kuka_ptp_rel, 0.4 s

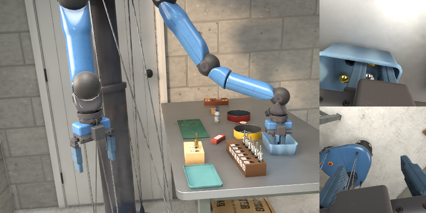R joints 24 1 113 0 -114 -24, 397 -357 973, 0 0 -100, 0 -100 0, 94. L joints 19 28 47 0 -75 -64, 555 378 820, 0 0 -100, -71 -71 0, 24. Torso joints 801. Base. Camera 1129 -707 1340, -75 61 -26, 64 76 -6

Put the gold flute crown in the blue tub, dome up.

L: PTP_REL {A1 -0.01, A2 -2.14, A3 8.60, A4 -0.01, A5 -6.45, A6 0.01}
